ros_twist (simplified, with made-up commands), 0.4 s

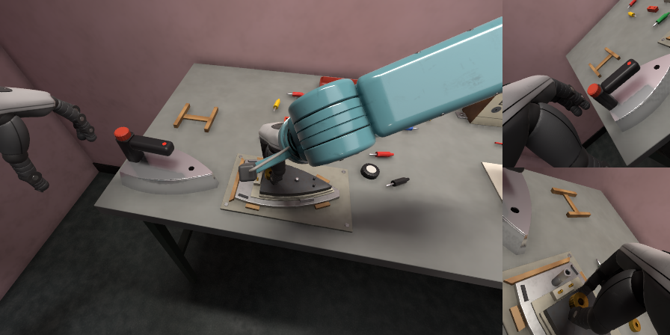R 488 -74 848, -1 1 -100, 99 13 -1, 8, tips 14 31 124, 15 63 125, 7 44 63. L 480 244 937, 0 0 -100, -96 29 0, 84, tips 15 3 124, 24 -96 125, 7 -97 125. Base. Camera 215 -8 1199, 63 -7 -77, -10 -99 0

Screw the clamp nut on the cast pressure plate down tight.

right_twist: {linear: {x: 0.002, y: -0.001, z: 0.000}, angular: {x: 0.00, y: 0.00, z: -2.06}}
right_gripper: {position: 0.000}
right_thumb: {thumb_x: 0.000, thumb_y: 0.000, thumb_z: 0.000}
right_index: {index_x: 0.000, index_y: 0.000, index_z: 0.000}
right_middle: {middle_x: 0.000, middle_y: 0.000, middle_z: 0.000}
left_twist: {linear: {x: 0.000, y: 0.000, z: 0.000}, angular: {x: 0.00, y: 0.00, z: 0.00}}
left_gripper: {position: 0.084}
left_thumb: {thumb_x: 0.000, thumb_y: 0.000, thumb_z: 0.000}
left_index: {index_x: 0.000, index_y: 0.000, index_z: 0.000}
left_middle: {middle_x: 0.000, middle_y: 0.000, middle_z: 0.000}
cmd_vel: {linear: {x: 0.000, y: 0.000}, angular: {z: 0.000}}
